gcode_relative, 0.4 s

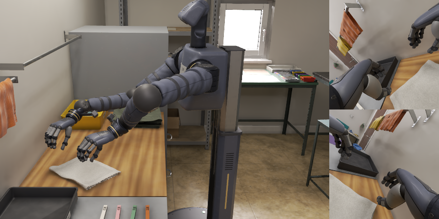R 679 138 119, 24 43 -87, 54 69 48, 38, tips 15 21 124, 21 74 125, 4 74 126, -12 73 122, -28 75 110. L 550 258 119, 43 17 -89, -77 -45 -45, 38, tips 15 -21 124, 21 -73 125, 4 -74 125, -12 -74 121, -28 -75 109. Base. Camera 403 1442 731, -13 -93 -33, -99 14 1

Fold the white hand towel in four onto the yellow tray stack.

T1 G91 G1 X-2.4 Y11.0 Z-0.1 A0.0 B0.0 C0.8 S38.2
T2 G91 G1 X-4.7 Y8.4 Z-0.1 A0.0 B0.0 C1.0 S37.4
M100 (base) 0.5 0.0 -0.1
